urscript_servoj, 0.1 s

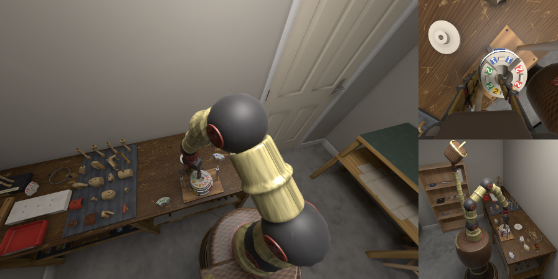R joints -23 5 39 107 0 28 66, 438 171 944, 0 0 -100, -69 -72 0, 50. Torso joints 282. Base. Head -13 52. Camera 50 177 1766, 59 -14 -79, -23 -97 0
servoj([-0.3965, 0.0826, 0.6878, 1.8738, -0.0026, 0.4962, 1.1587])
rq_move(159)
set_torso([0.282])
set_base([0.000, 0.000, 0.0000])
set_head([-0.2348, 0.9093])

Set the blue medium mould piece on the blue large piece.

servoj([-0.3950, 0.0516, 0.6643, 1.8851, -0.0035, 0.5411, 1.1623])
rq_move(136)
set_base([0.000, 0.000, 0.0002])
